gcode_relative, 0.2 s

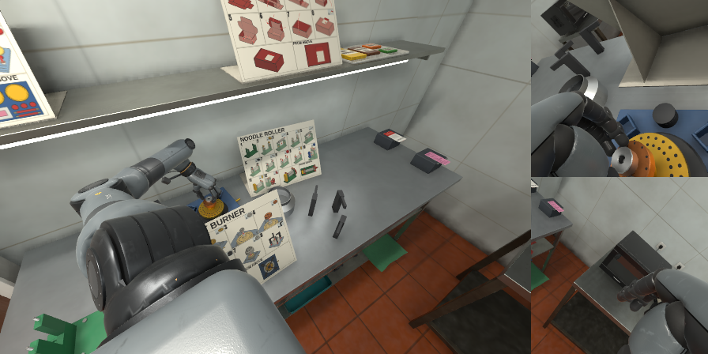R 511 -329 586, 0 0 -100, 100 0 0, 96, tips 17 -13 122, 29 106 123, 6 107 125, -18 107 121. L 231 672 117, -2 1 -100, -73 69 2, 33, tips 17 -22 123, 26 -71 124, 6 -71 124, -13 -40 67. Base. Head 54 43. Camera 98 68 768, 43 60 -68, 81 -58 0

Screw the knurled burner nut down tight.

T1 G91 G1 X-1.0 Y-0.2 Z0.1
T2 G91 G1 X0.1 Y-2.1 Z-0.5 A0.2 B0.1 C22.9 S32.8
